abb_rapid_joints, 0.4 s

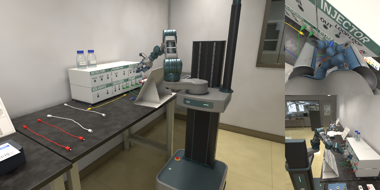R joints 63 85 35 87 -50 30 76, -136 -596 987, 19 -67 -72, -97 1 -26, 0, tips 0 -25 160, 6 0 151, 0 -12 139, 23 0 98. Torso joints 577. Base. Camera 1212 336 1250, -80 -53 -29, -55 83 -2
MoveAbsJ [62.6,84.6,34.7,87.5,-49.9,30.0,76.1], vmax, fine, tool0;
g_MoveTo 0.0;
Set_thumb [0.0,-25.5,159.6];
Set_index [5.6,0.0,151.5];
Set_middle [0.0,-12.3,139.0];
Set_ring [23.3,0.0,97.9];
Set_torso [576.6];
Set_base [0.0,0.0,0.0];

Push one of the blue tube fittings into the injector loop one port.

MoveAbsJ [61.7,84.7,34.4,87.9,-48.4,29.0,76.9], vmax, fine, tool0;
Set_thumb [0.0,3.1,144.4];
Set_index [-9.3,0.0,140.0];
Set_middle [0.0,-5.7,144.5];
Set_ring [23.3,0.0,97.8];
